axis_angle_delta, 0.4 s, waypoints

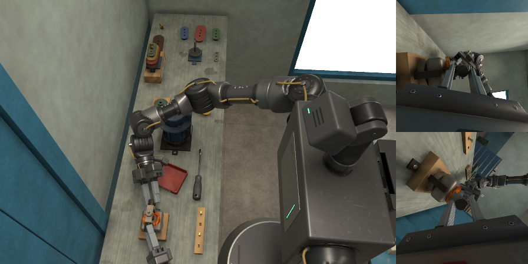R 538 -46 137, -29 90 -34, -78 -2 62, 33. L 535 58 133, 43 -89 13, -30 0 95, 33. Base. Camera 325 388 1265, 6 -54 -84, -100 -9 -1

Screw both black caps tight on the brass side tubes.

right position: -0.2 -0.1 0.0; rotation: 0.01 -1.00 -0.01 51.9
left position: 0.0 0.0 0.4; rotation: -0.01 1.00 0.00 51.7
base: 0.0 0.0 0.0
